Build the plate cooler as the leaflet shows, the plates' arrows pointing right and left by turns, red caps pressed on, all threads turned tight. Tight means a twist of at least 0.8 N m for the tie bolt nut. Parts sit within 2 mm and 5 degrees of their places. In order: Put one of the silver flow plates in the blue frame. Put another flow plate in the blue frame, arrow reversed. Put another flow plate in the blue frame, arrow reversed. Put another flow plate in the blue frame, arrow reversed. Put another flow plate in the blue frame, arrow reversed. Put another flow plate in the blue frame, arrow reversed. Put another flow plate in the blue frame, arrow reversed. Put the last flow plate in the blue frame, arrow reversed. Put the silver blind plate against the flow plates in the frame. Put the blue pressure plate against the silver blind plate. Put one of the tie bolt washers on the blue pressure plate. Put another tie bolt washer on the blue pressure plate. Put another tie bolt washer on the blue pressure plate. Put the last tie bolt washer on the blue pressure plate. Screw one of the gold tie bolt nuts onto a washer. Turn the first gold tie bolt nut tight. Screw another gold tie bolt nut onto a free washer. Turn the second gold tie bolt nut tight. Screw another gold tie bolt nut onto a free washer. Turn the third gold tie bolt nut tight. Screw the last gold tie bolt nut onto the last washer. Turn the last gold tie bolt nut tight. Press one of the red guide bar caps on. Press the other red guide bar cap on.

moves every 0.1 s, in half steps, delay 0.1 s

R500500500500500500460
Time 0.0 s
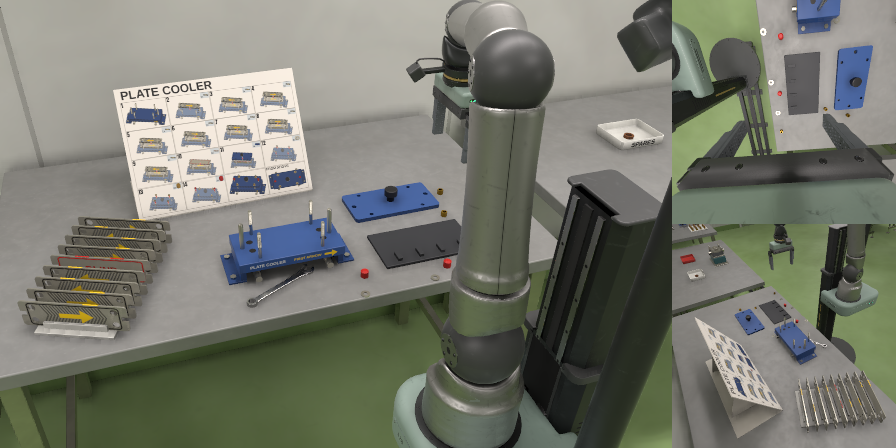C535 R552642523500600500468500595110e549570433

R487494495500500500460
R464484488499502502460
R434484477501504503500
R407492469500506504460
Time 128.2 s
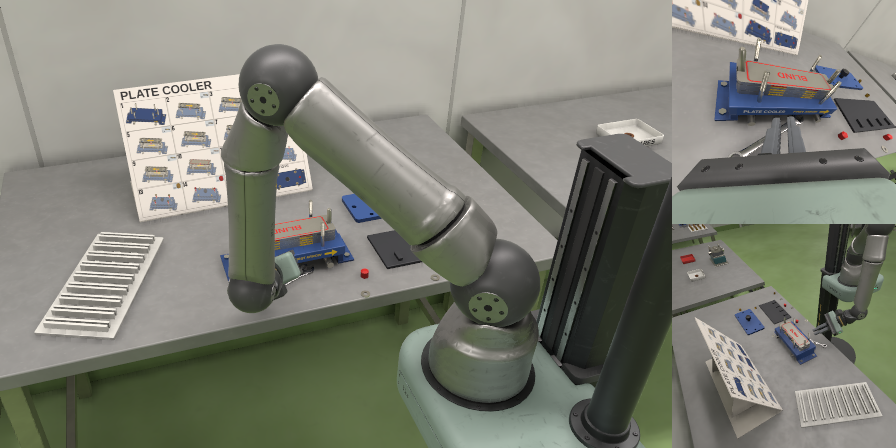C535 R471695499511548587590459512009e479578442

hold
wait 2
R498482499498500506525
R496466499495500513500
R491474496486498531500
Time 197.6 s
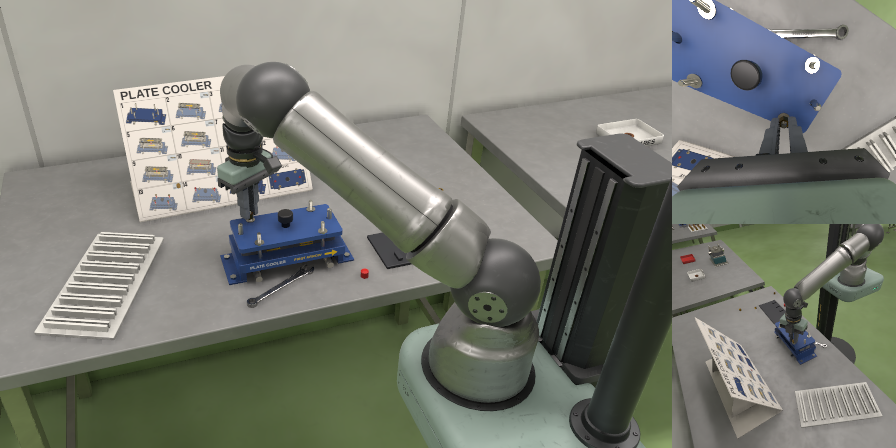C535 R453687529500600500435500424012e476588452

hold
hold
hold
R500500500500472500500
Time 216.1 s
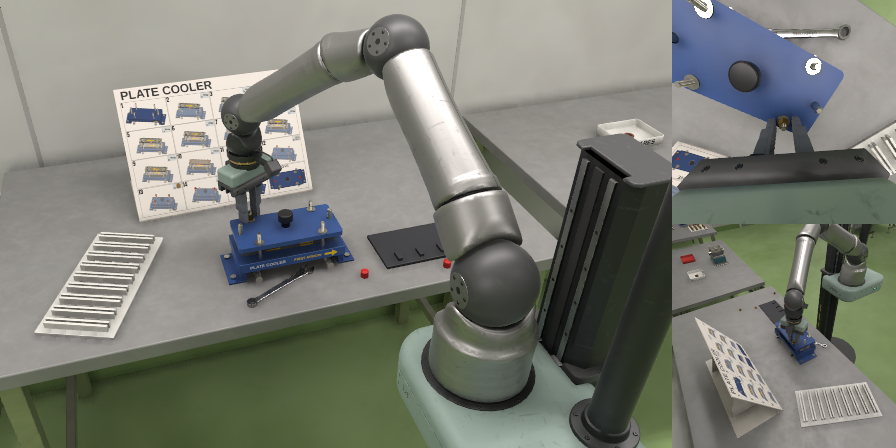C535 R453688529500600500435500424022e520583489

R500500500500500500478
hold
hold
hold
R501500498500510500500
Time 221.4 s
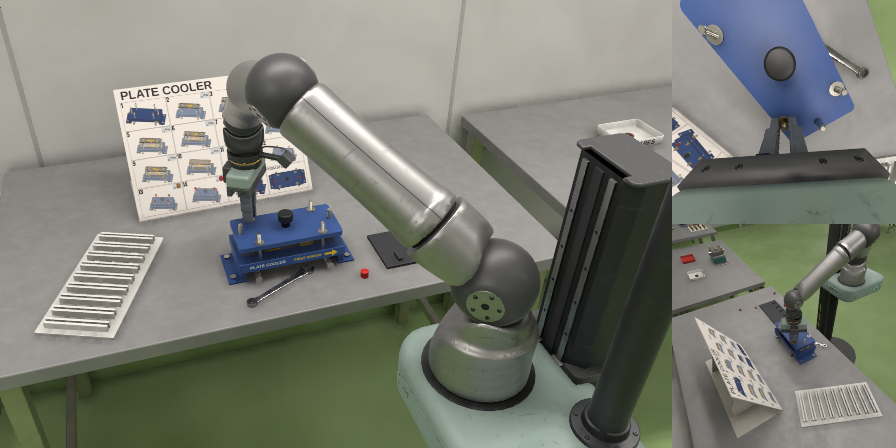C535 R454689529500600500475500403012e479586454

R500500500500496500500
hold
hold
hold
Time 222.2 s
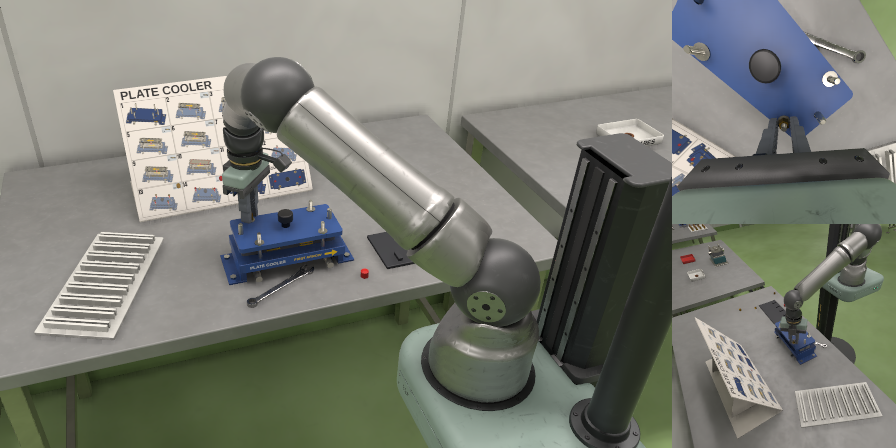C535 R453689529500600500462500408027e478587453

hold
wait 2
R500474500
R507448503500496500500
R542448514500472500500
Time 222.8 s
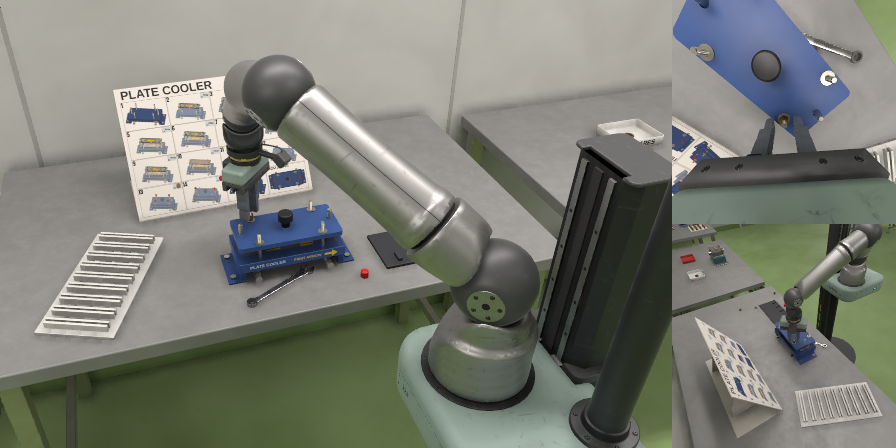C535 R454685529500600500462500407027e478586453

R581462529500446500500
R602478537500432500500
R609490540500426500500
R611500540498424499500
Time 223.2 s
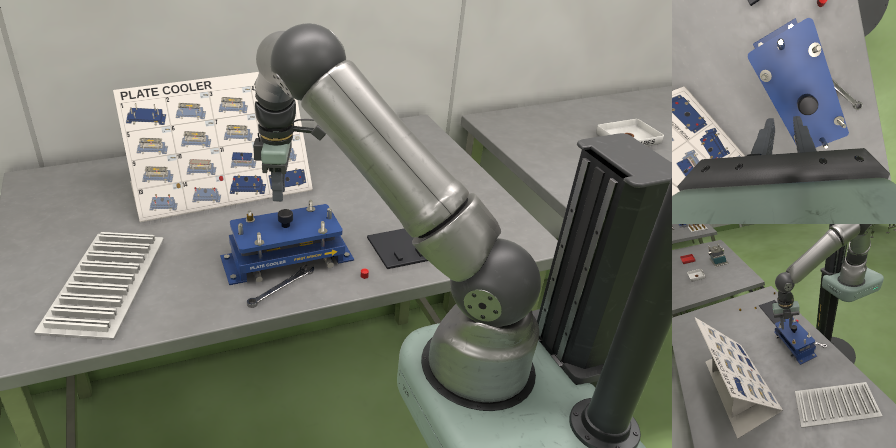C535 R472678535500600500503500400027e488576456

R611504540498424499500
R609508540500426500500
R609510540500426500500
R611512540500424500500
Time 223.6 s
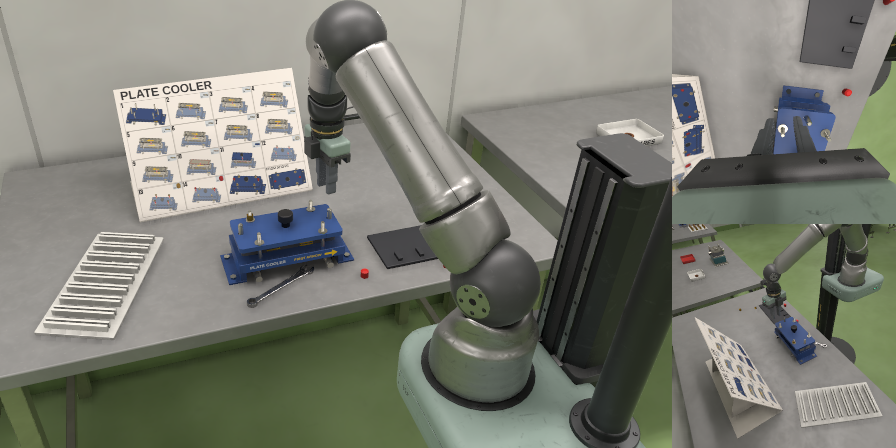C535 R496679544500600500557500418027e502572467

R612514539500424500500
R610518538500426500500
R607520539500426500500
R607522539500426500500
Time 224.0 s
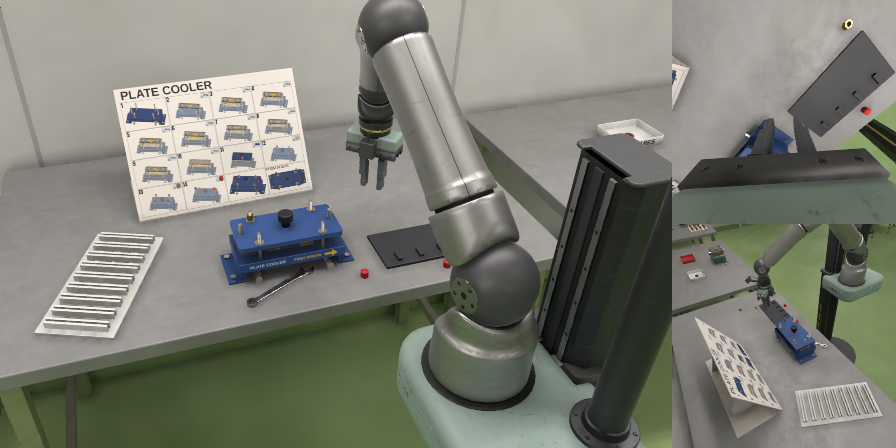C535 R521682553500600500593500462027e517571478

R609524540500426500500
R607528539500426500500
R606534536500428500500
R599542534502432501500
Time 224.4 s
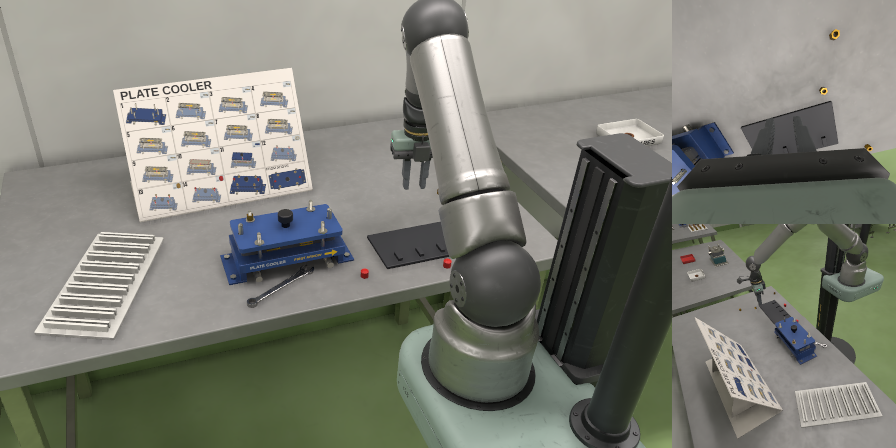C535 R545688561500600499598500518027e533575488

R588548532502440501500
R562546524501458498500
R534540513501476498500
R511524504500490500500
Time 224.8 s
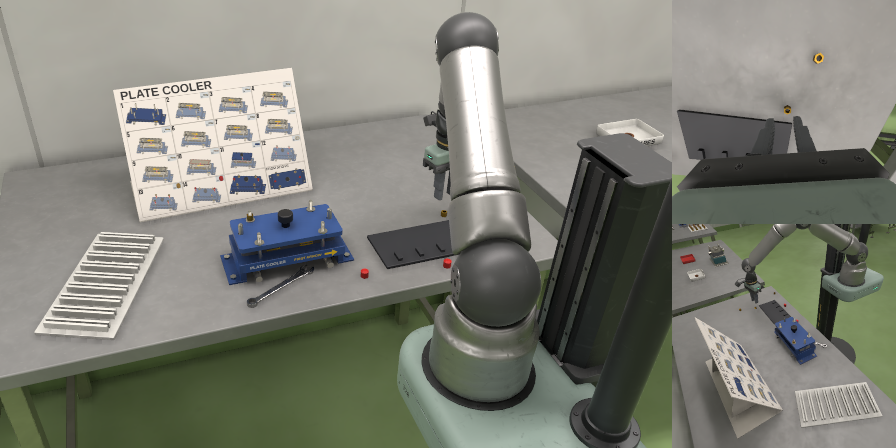C535 R562698567500600500584500554027e548584496

R506508500500498500500
hold
hold
hold
R499516502500514500500
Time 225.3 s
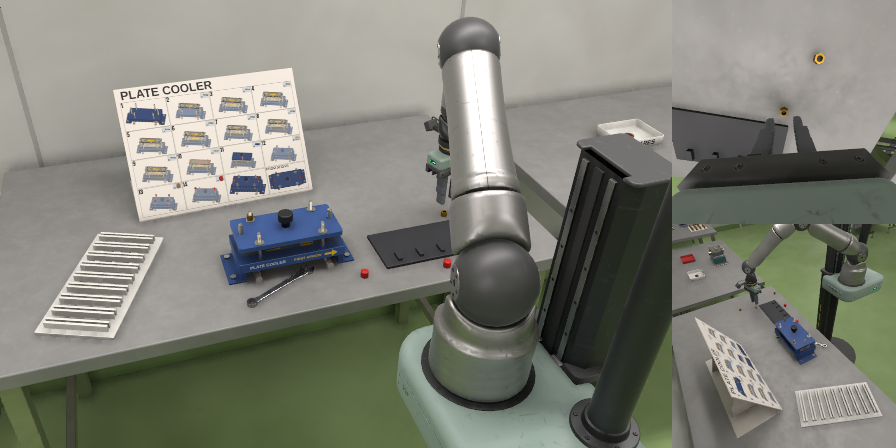C535 R563700567500600500583500556027e549586497

R499534504500526500500
R499540502500520500500
R502536501502510501500
R500528500500506500500
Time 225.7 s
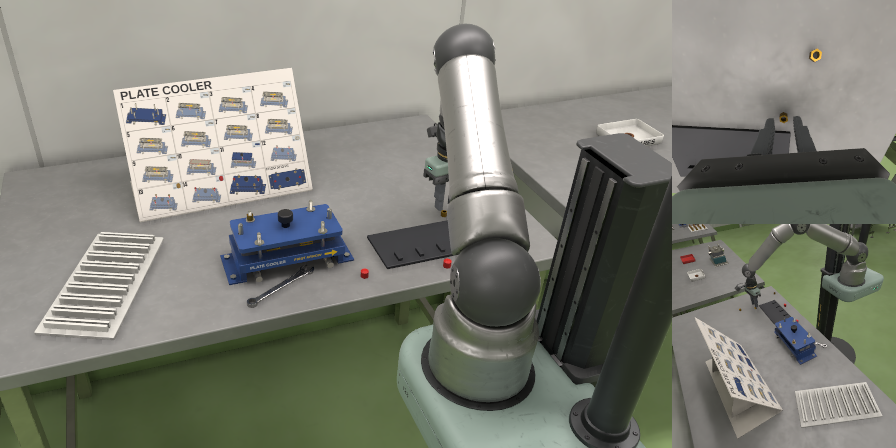C535 R563706568500600500589500545027e548590500

R500520500500502500500
R500510500
hold
hold
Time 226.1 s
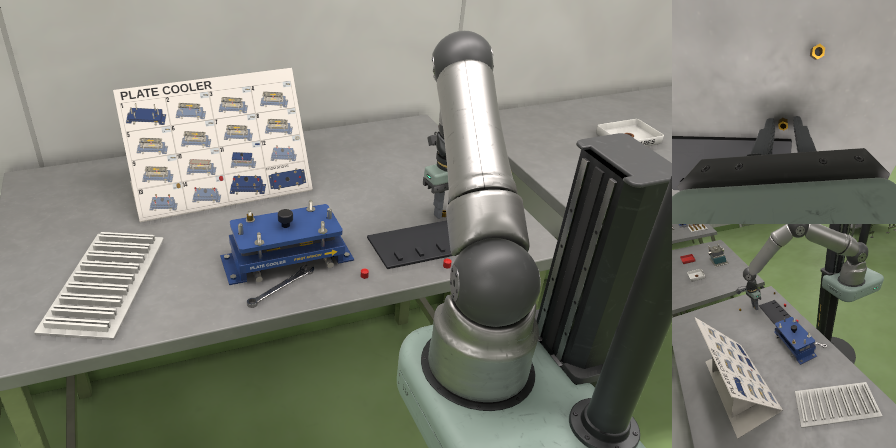C535 R563711568500600500590500543027e548592501

R498500499500500500474
hold
R500500500
hold
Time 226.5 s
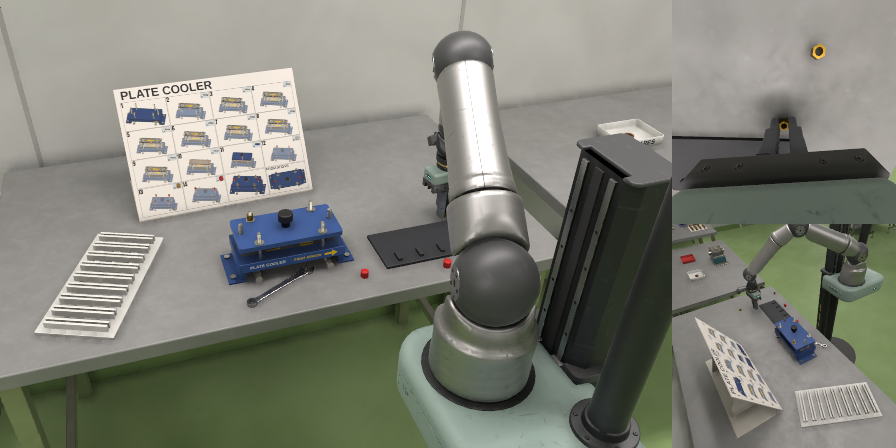C535 R563711568500600500590500543012e548592501

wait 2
R494478498499496502500
R486458492498488506500
R463448479494466515500
R438450466493442525500
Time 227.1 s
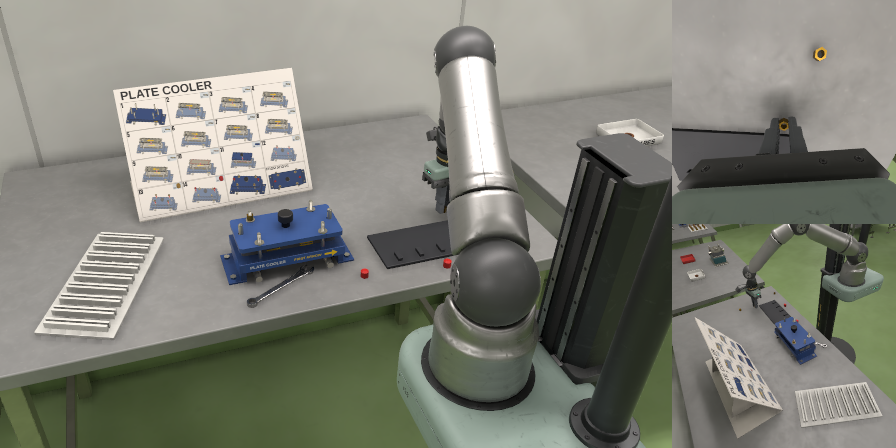C535 R561706567498600499588502547012e549589499

R423450455495428530500
R416454451500422534500
R411458449504418534500
R409460448511418534500
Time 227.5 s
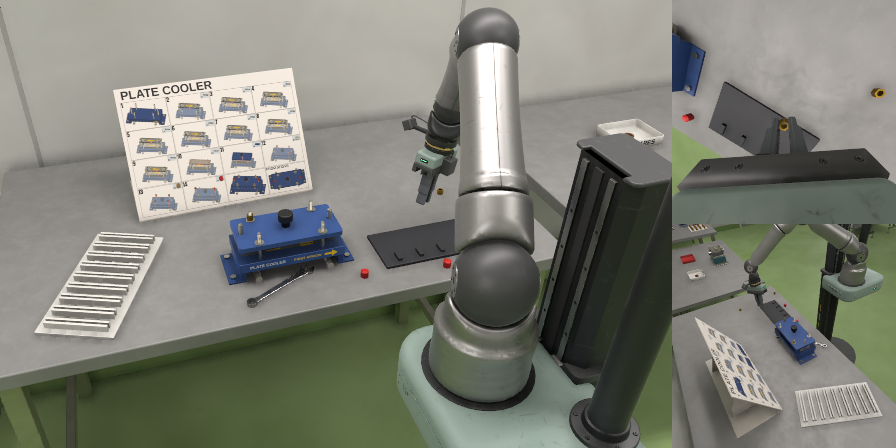C535 R545695558479597491551519584012e556580494

R405462446515416534500
R407464447520414531500
R405466446528412528500
R406466444530414527500
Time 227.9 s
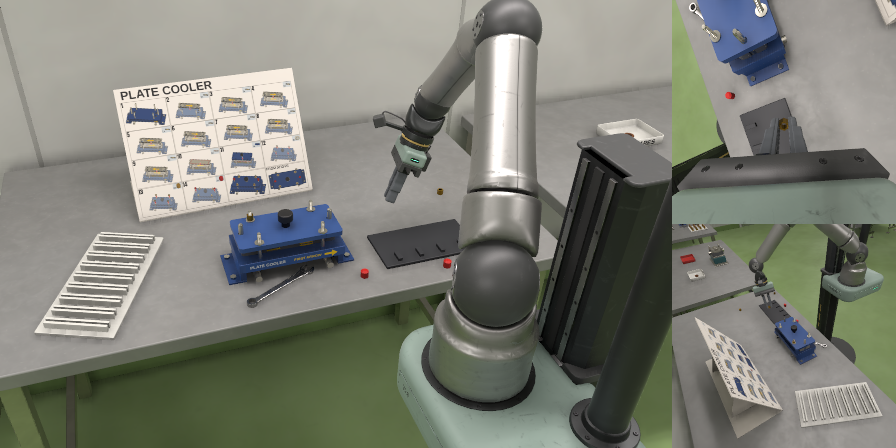C535 R525687546465592483485512598012e561574489

R404468444533414521500
R405470446536412518500
R407474445537412514500
R411478447539412509500
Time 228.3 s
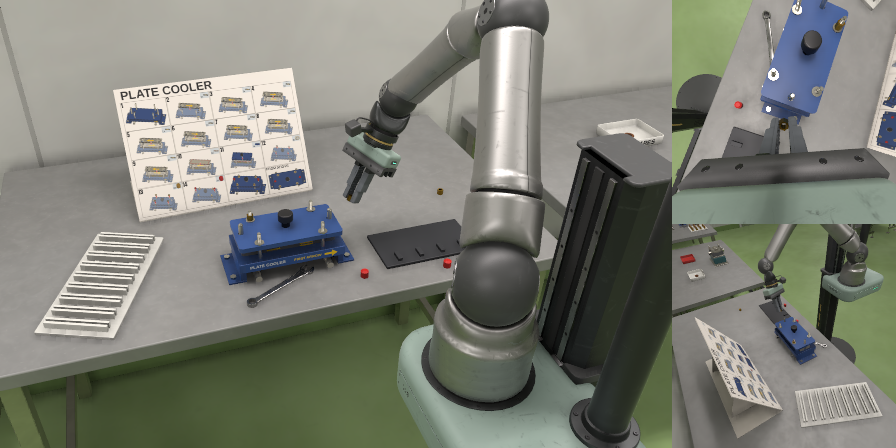C535 R503680534462591481427483566012e560569484

R411480449537414504500e466484487
R414482452537416499500e457486488
R419488454534416494500e445488487
R422490453532418489500e435490486
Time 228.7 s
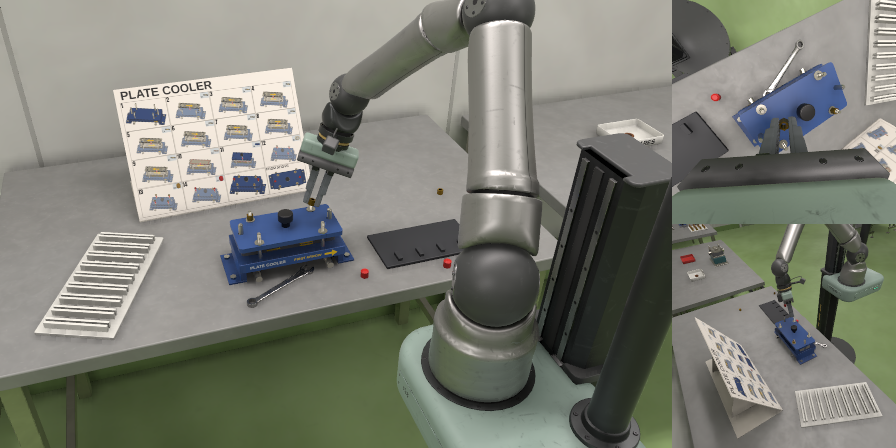C535 R484675523471594486405470500012e553565481

R425496456528420483500e428496487
R430502458526424478500e424504492
R440516466519434477500e426514497
R454526474514448480500e435520503
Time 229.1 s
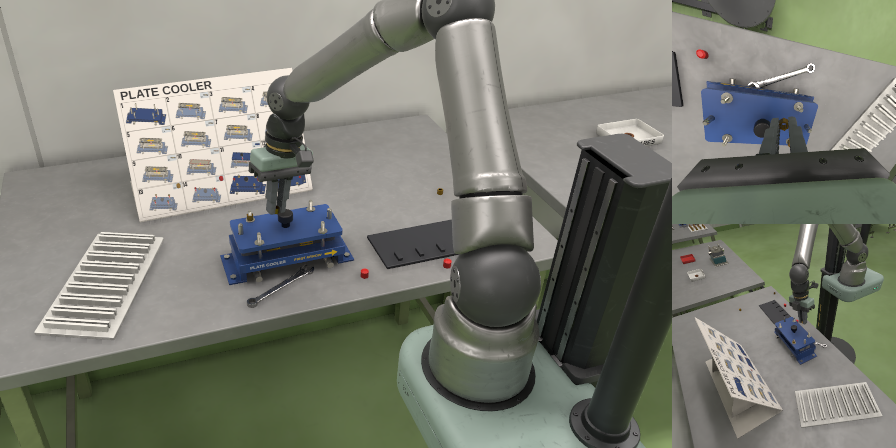C535 R467674513490599495422488439012e537565478

R473532486509470488500e457520507
R491534495e479514509
R501522498
R500506500500500500500
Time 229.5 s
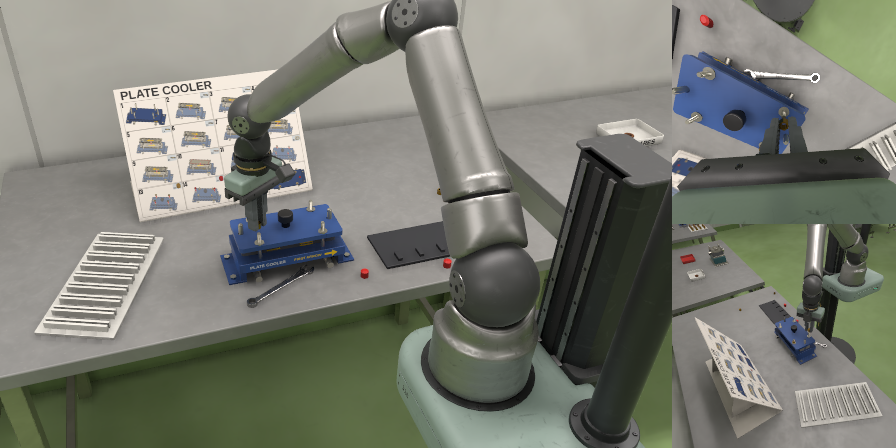C535 R460681509500600500440500420012e527569480

hold
R502500501
hold
hold
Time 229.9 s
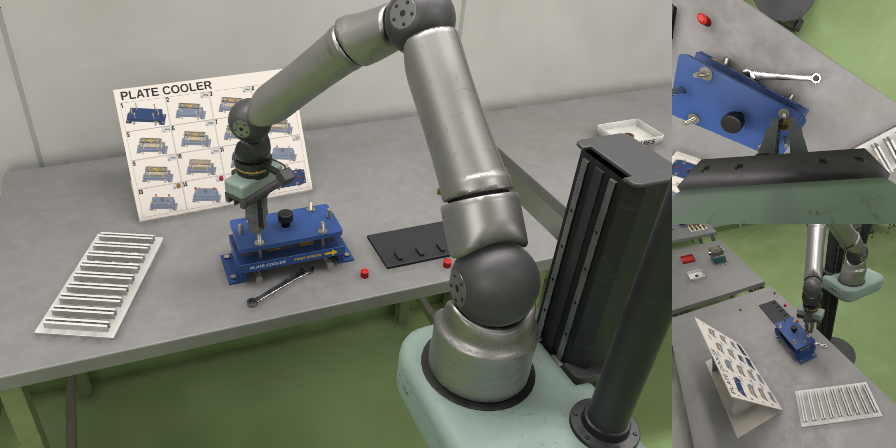C535 R460682509500600500440500420012e527569480

hold
R500502500
R501506498
R501510498
R500512500
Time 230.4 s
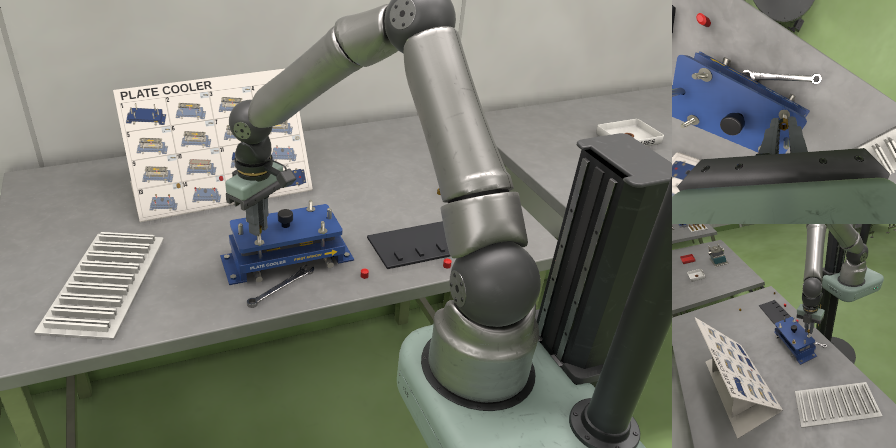C535 R460683509500600500440500420012e527569480

R500512500
R500510500
R500510500
R500512500
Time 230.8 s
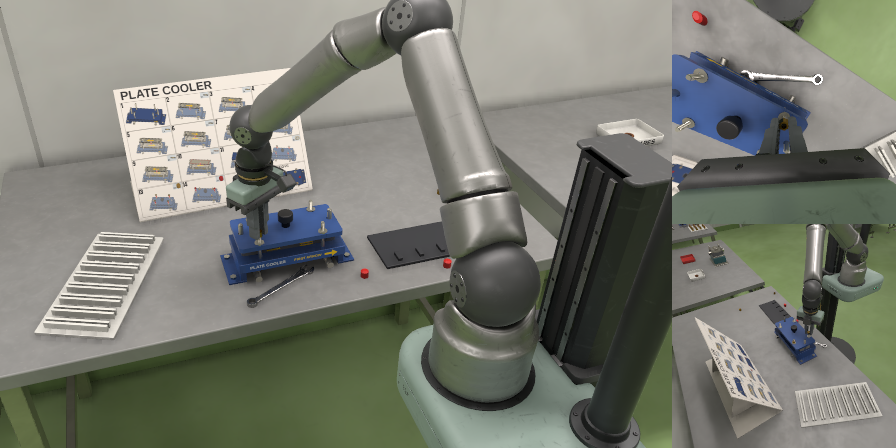C535 R460685509500600500440500420012e526570481

R500512500
R500512500
R500508500
R500504500
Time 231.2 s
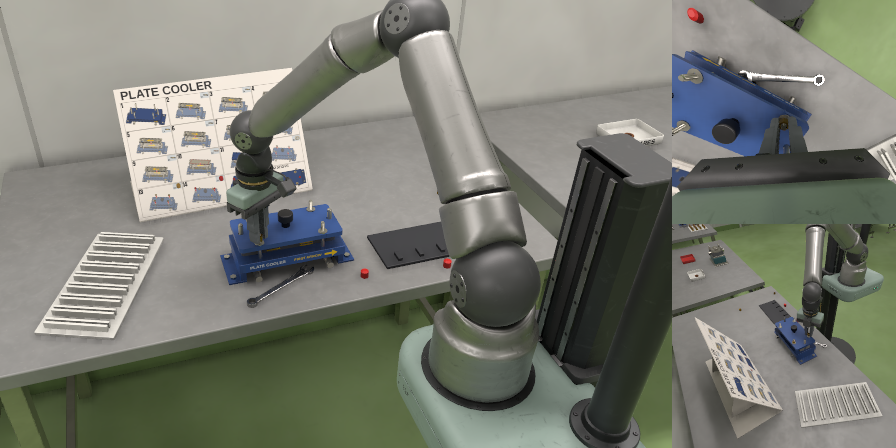C535 R460687509500600500440500420012e525571482

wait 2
R500504500500550500500
R500504500500600500500
R500504500500616500500
R500504500500616500500
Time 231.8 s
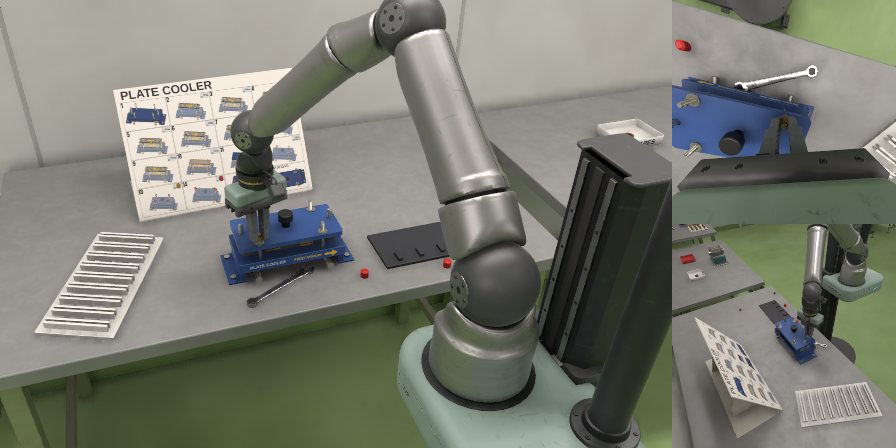C535 R460687509500600500415500448012e523570479

R500504500500618500500
R501504498500618500500
R501504498501618498500
R501504498499618497500
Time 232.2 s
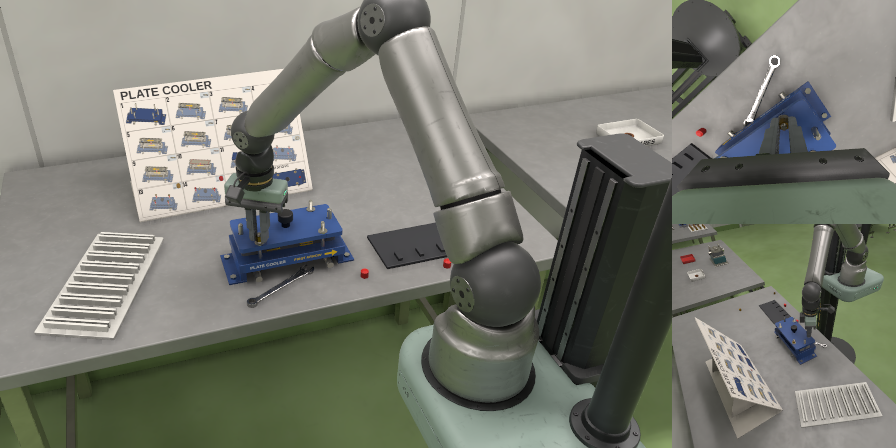C535 R461687509500600500406499533012e516567473

R501504498500618500500
R501504498500618500500
R499504497498618499500
R499504497498618499500
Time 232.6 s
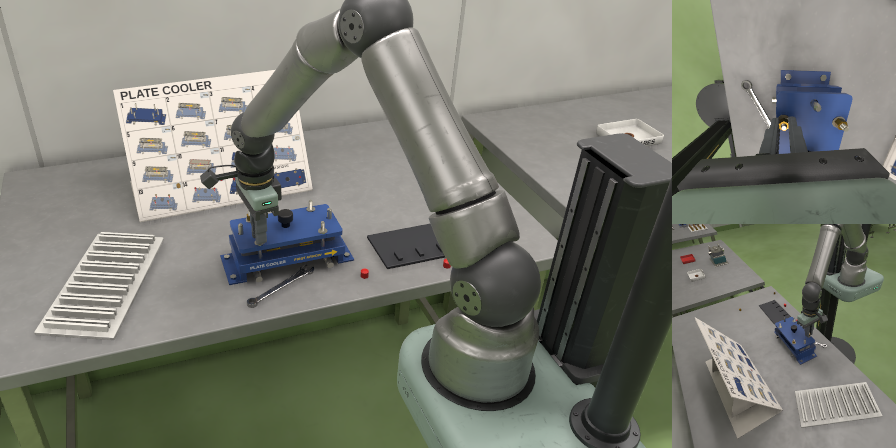C535 R461687509500600500467500594012e509566466

R499504497501620498500
R499504497501620498500
R499504497500618500500
R499504497500618500500
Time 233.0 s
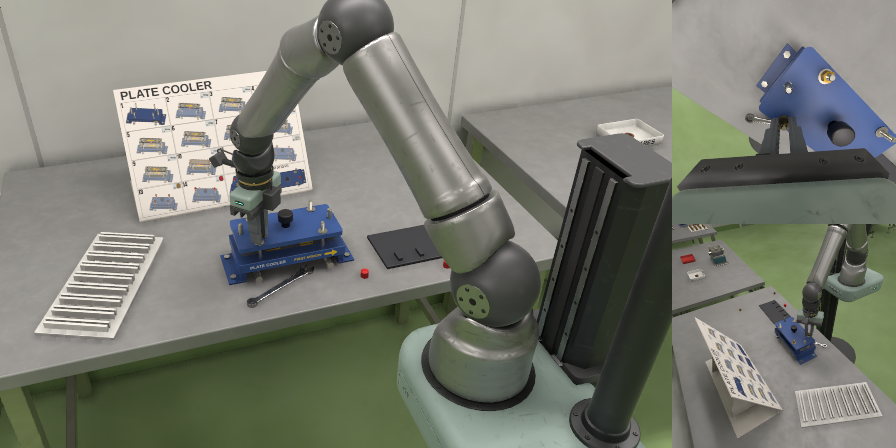C535 R461687509500600500554500584012e502566459

R498504499500618500500
R498504499500618500500e474508477
R498504499500618500500
R498504499500618500500
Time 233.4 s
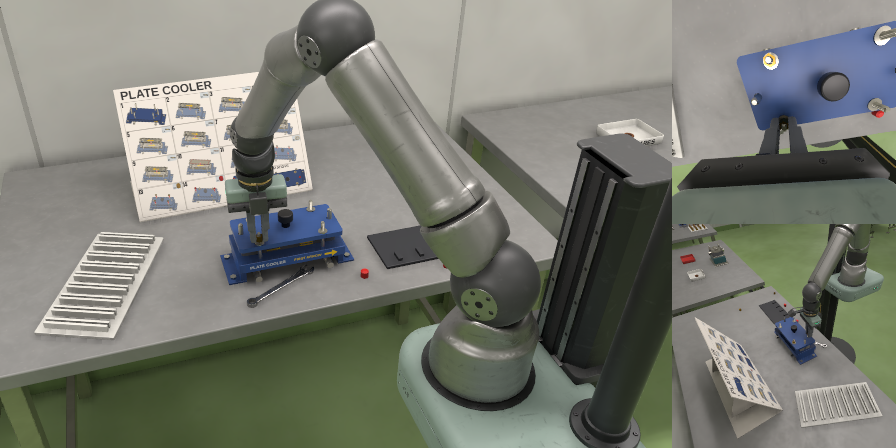C535 R461687509500600500599500511012e496567454

R498502499500618500500
R498502499500618500500
R498502499500618500500
R498502499500618500500
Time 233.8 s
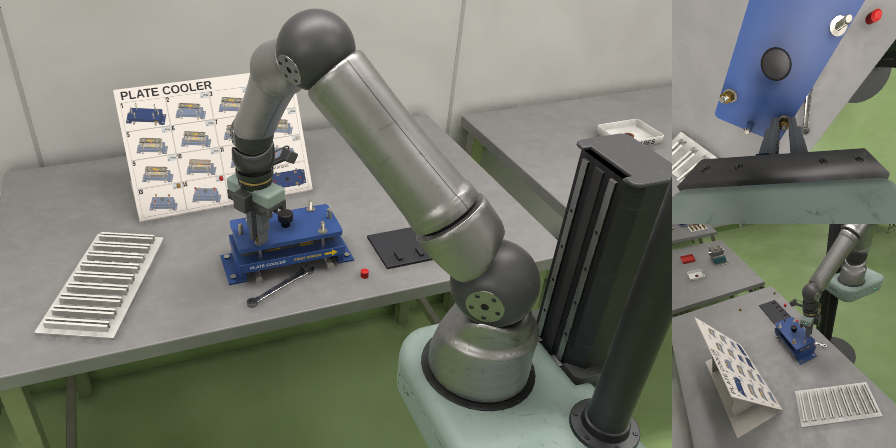C535 R460688509500600500570500429012e490569447

R500502500500618500500
R500502500500618500500
R500502500500616500500
R500502500501608498500
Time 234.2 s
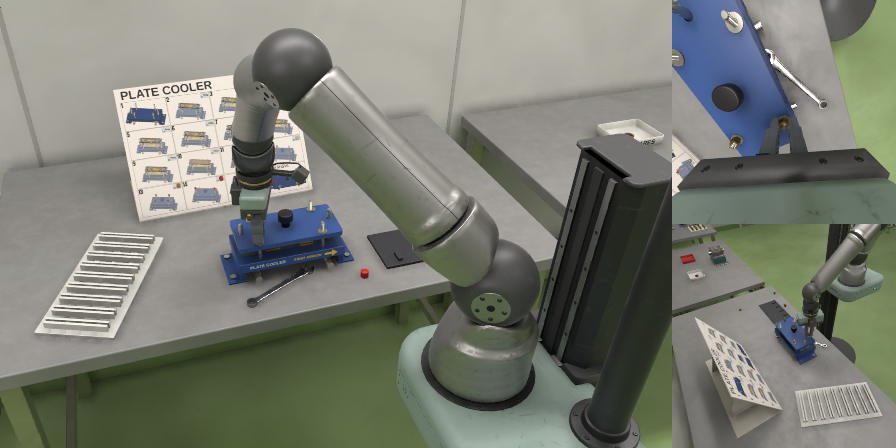C535 R460688509500600500488500401012e483574441

R500502500501568498500
hold
hold
R500502500500500500500
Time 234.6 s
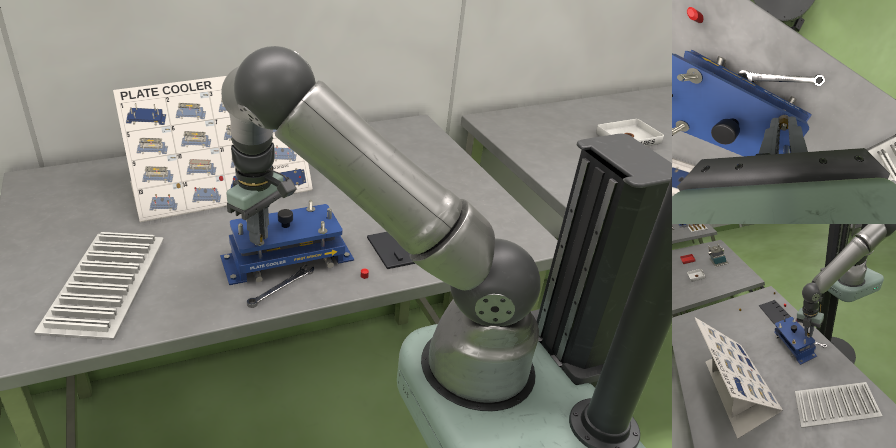C535 R460688509500600500440500420012e478577437

R500502500500500500510
hold
hold
hold
